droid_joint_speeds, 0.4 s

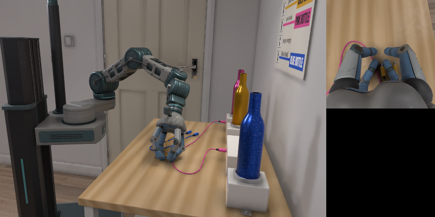R joints -49 92 53 68 44 36 173, 420 -380 25, -24 -54 -81, -41 81 -42, 29, tips 0 -26 157, 27 0 158, 0 22 156, -22 0 156. Torso joints 483. Base. Camera 299 -1216 409, 12 96 -24, 99 -12 2

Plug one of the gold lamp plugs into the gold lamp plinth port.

[-0.27, 0.12, 0.07, -0.15, 0.13, 0.11, -0.01, 0.77, 0.000, 0.000, 0.000, 0.000, 0.000, 0.000, 0.000, 0.005, 0.001, -0.006, 0.000, 0.001, -0.008, 0.000, 0.000, 0.000]
